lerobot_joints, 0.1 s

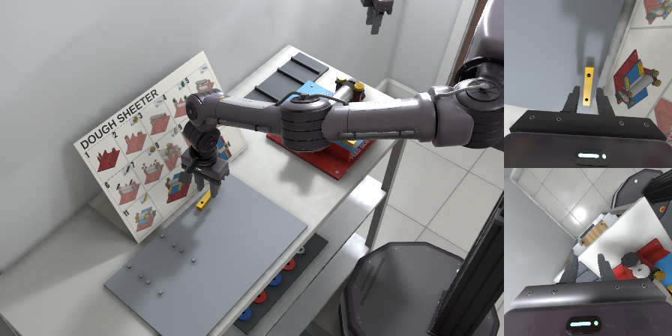R joints 114 63 -123 108 -75 6 92, 445 -323 186, 1 1 -100, -65 76 0, 36. L joints 84 31 -117 48 -63 16 21, 603 335 48, 0 0 -100, 100 -2 0, 31. Torso joints 839. Base. Camera 67 1038 1206, 32 -55 -77, -87 -50 0
{"right_j1.pos": 113.5, "right_j2.pos": 63.4, "right_j3.pos": -122.9, "right_j4.pos": 108.5, "right_j5.pos": -75.1, "right_j6.pos": 5.9, "right_j7.pos": 92.5, "right_grip.pos": 33, "left_j1.pos": 83.7, "left_j2.pos": 30.6, "left_j3.pos": -117.3, "left_j4.pos": 47.6, "left_j5.pos": -62.7, "left_j6.pos": 15.5, "left_j7.pos": 21.1, "left_grip.pos": 28, "t1.pos": 839.1, "forward.pos": 0.0, "left.pos": 0.0, "turn_left.pos": 0.0}

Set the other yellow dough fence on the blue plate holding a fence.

{"right_j1.pos": 113.5, "right_j2.pos": 63.4, "right_j3.pos": -122.9, "right_j4.pos": 108.5, "right_j5.pos": -75.1, "right_j6.pos": 5.9, "right_j7.pos": 92.5, "right_grip.pos": 33, "left_j1.pos": 83.3, "left_j2.pos": 30.4, "left_j3.pos": -117.3, "left_j4.pos": 47.3, "left_j5.pos": -62.4, "left_j6.pos": 15.5, "left_j7.pos": 21.1, "left_grip.pos": 28, "t1.pos": 839.0, "forward.pos": 0.0, "left.pos": 0.0, "turn_left.pos": 0.0}
